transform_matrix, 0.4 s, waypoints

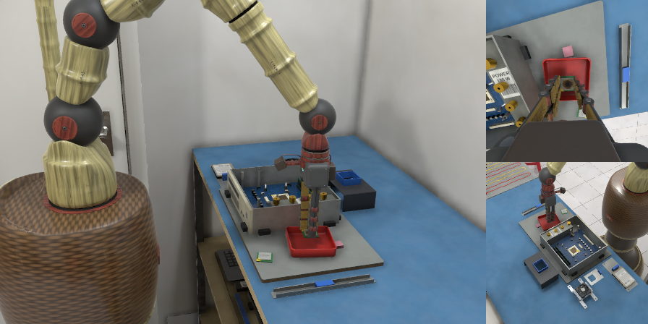R 568 -121 66, 0 0 -100, -14 -99 0, 30. Camera 184 -1145 686, 19 90 -39, 98 -20 1
matrix: 0.990 -0.143 0.003 0.568 -0.143 -0.990 0.002 -0.121 0.002 -0.003 -1.000 0.066; gripper: 0.030

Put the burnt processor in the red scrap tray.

matrix: 0.991 -0.135 0.003 0.568 -0.135 -0.991 0.002 -0.122 0.003 -0.003 -1.000 0.043; gripper: 0.028
